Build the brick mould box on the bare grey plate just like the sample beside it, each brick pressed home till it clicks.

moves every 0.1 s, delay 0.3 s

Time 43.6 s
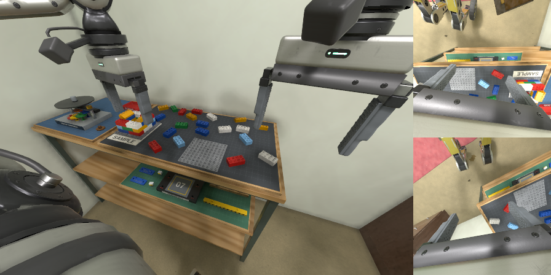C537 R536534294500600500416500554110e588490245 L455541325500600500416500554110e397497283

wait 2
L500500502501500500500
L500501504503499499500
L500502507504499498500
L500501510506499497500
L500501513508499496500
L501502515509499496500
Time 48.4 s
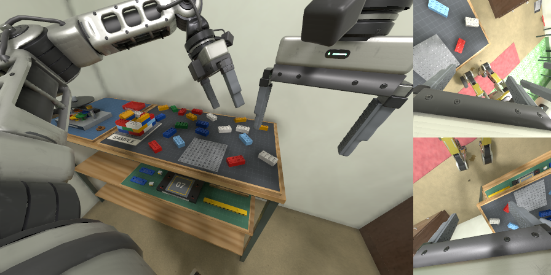C537 R536534294500600500416500554110e588490245 L510538334535592480539467414110e425507321

L478497515508499514500e506489497
L481496512506499512500e504491497
L485496509505499509500
L490497506504499507500
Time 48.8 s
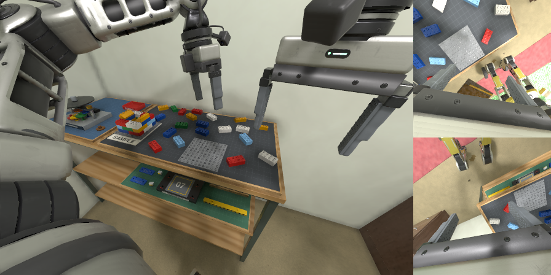C537 R536534294500600500416500554110e588490245 L499538342511599494545490411110e427502319

L494498503502499504500
L497499501
L499500501500500501500
hold
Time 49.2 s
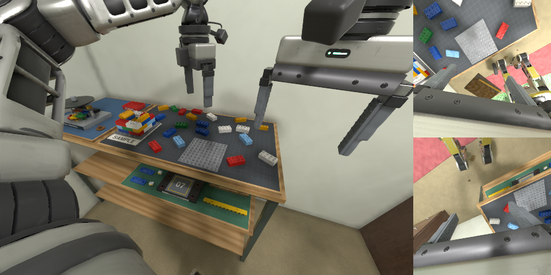C537 R536534294500600500416500554110e588490245 L494537344501600500547500411110e428500319

L500501500500500500500
L500500500
B500500503
B500500510
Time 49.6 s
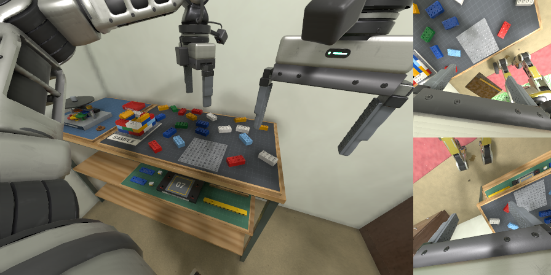C537 R536534294500600500416500554110e588490245 L493537345500600500547500412110e429500319

B500500518
B500500527
L499500500 B500500536
B500500544
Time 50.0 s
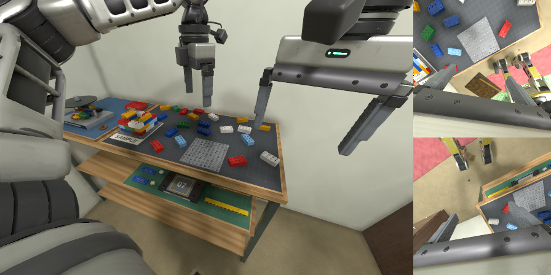C537 R536534294500600500416500554110e588490245 L493537345500600500547500412110e429500319

R499500500 L499500500 B500500551
B500500558
L499500500 B500500564
B500500568
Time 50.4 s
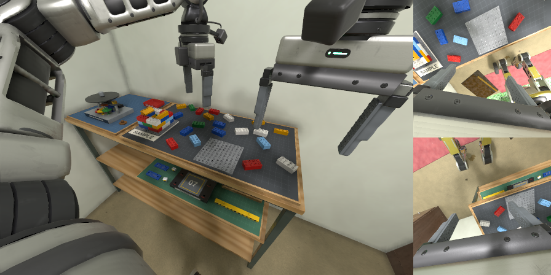C537 R536534294500600500416500554110e588490245 L493537345500600500547500412110e428500319

B500500572
B500500576
B500500579
R499500501 B500500580
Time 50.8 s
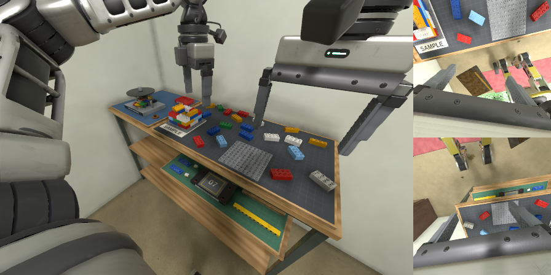C537 R536534294500600500416500554110e588490245 L493537345500600500547500412110e428500319

B500500581
R500500500 B500500580
B500500579
B500500576
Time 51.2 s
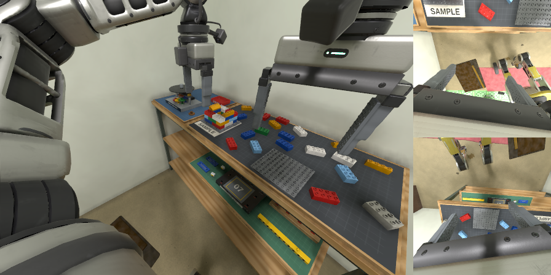C537 R536534294500600500416500554110e588490245 L493537345500600500547500412110e428500319

B500500573
B500500568
B500500563
B500500557
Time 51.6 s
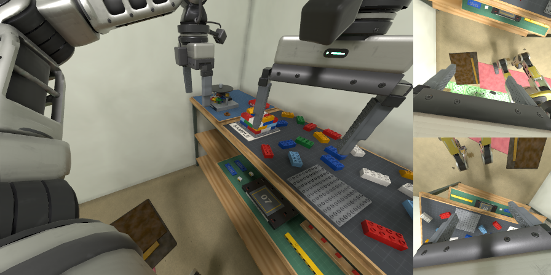C537 R536534294500600500416500554110e588490245 L493537345500600500547500412110e428500319

B500500550
B500500543
R501500499 B500500536
L501500500 B500500527
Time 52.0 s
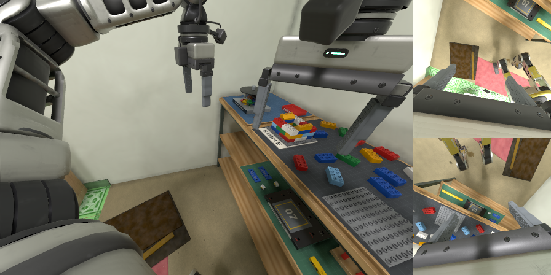C537 R536534294500600500416500554110e588490245 L493537345500600500547500412110e428500319

B500500518
B500500510
R501500500 L501500500 B504500503
B514500500
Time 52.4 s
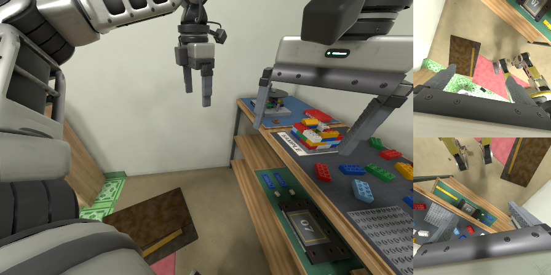C537 R536534294500600500416500554110e588490245 L493537345500600500547500412110e428500319

B529500500
B542500501
B552500501
B556500501
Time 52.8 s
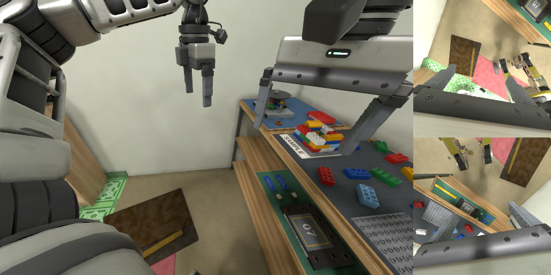C537 R536533294500600500416500554110e589490246 L494536345500600500547500412110e429500319

B556500501
B551500501
B542500501
B529500501
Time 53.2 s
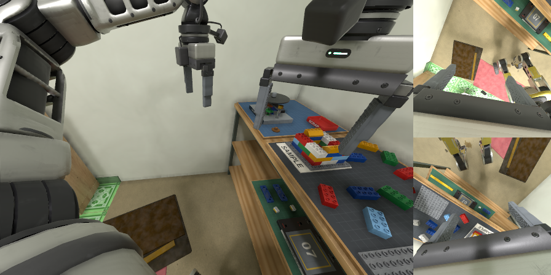C537 R536534294500600500416500554110e588490245 L493537345500600500547500412110e428500319

B513500500
L499499498 B502500497
B498500491
B499500483
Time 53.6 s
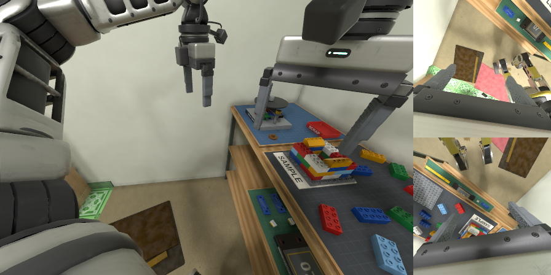C537 R536534294500600500416500554110e588490245 L493537345500600500547500412110e428500318

B500500475
B500500467
L501500500 B500500459
B501500452
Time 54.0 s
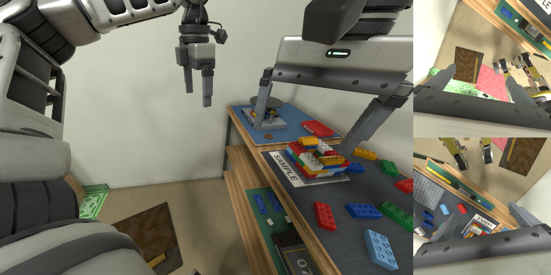C537 R536534294500600500416500554110e588490245 L494537345500600500547500412110e429500319

R501500500 B501500446
B500500441
B500500435
R500500499 B500500430
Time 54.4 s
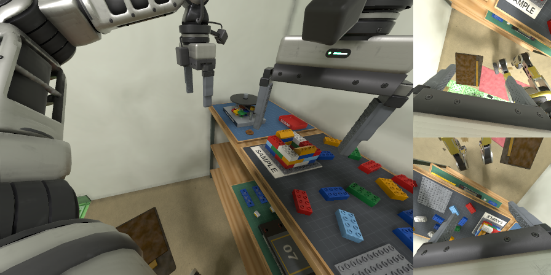C537 R536534294500600500416500554110e588490245 L494537345500600500547500412110e429500319

L501500500 B500500426
B500500424
B500500421
B500500419
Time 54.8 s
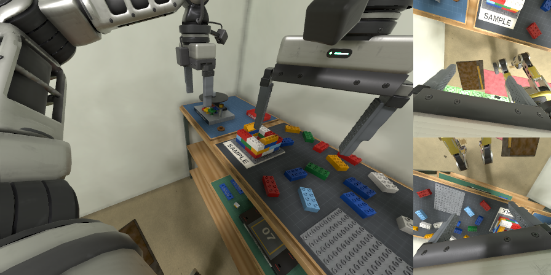C537 R537534294500600500416500554110e589490245 L494537345500600500547500412110e429500319

B500500419
B500500419
B500500420
B500500421
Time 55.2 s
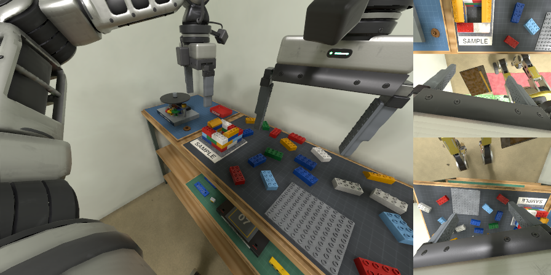C537 R536534294500600500416500554110e589490245 L494537345500600500547500412110e429500319

B500500424
B500500427
B500500431
B500500436
